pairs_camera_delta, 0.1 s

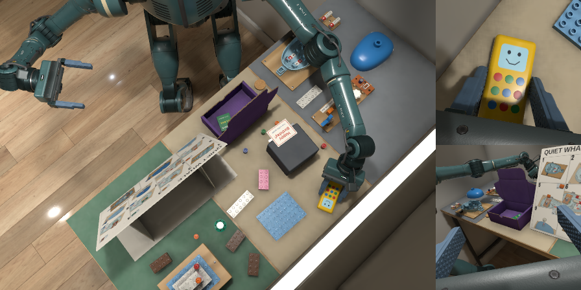R -378 -167 1043, 99 11 2, -10 96 -25, 110. L 353 155 1157, -18 71 68, -91 -38 16, 50. Base. Camera 1190, -5 -27 -96

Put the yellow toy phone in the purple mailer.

R: position x=+0 y=+0 z=+0 | L: position x=+0 y=+0 z=+0 grip=-10 | base forward=+0 left=+0 turn_left=+0.0
